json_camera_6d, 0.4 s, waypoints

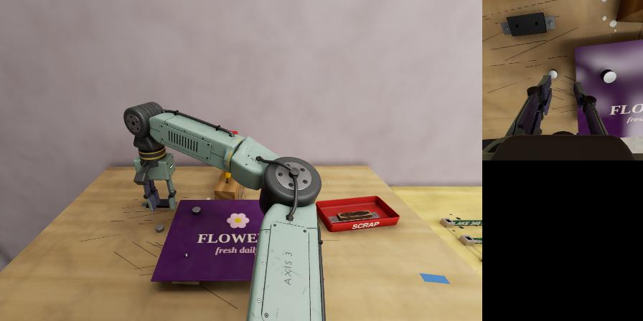R -222 119 631, 0 88 47, 99 5 -9, 40. Base. Camera 514, 0 -88 -48
{"arm": {"position": [-0.222, 0.119, 0.631], "rotation": [0.104, -0.472, 0.876, 0.995, 0.051, -0.090], "gripper": 0.040}, "base": [0.000, 0.000, 0.000]}

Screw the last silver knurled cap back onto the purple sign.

{"arm": {"position": [-0.248, 0.148, 0.645], "rotation": [-0.260, -0.460, 0.849, 0.966, -0.125, 0.228], "gripper": 0.040}, "base": [-0.001, 0.000, 0.000]}
